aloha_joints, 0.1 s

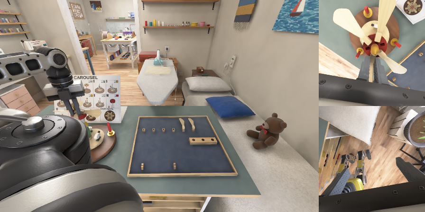R joints 161 65 -120 108 128 -115 44, 300 -320 454, 0 0 -100, 0 -100 0, 110. L joints 79 135 -80 106 97 -91 -132, 98 604 236, -2 2 -100, 97 -25 -3, 11. Torso joints 417. Base. Head 50 34. Camera 97 68 539, 53 63 -56, 77 -64 0
[1.375, 2.352, -1.393, 1.850, 1.688, -1.583, -2.309, 0.10, 2.807, 1.141, -2.096, 1.889, 2.232, -2.011, 0.766, 1.00, 0.417, 0.000, 0.000, 0.000, 0.871, 0.593]

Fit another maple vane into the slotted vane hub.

[1.377, 2.352, -1.400, 1.850, 1.686, -1.578, -2.309, 0.00, 2.807, 1.140, -2.096, 1.889, 2.232, -2.011, 0.766, 1.00, 0.417, 0.000, 0.000, 0.000, 0.870, 0.593]
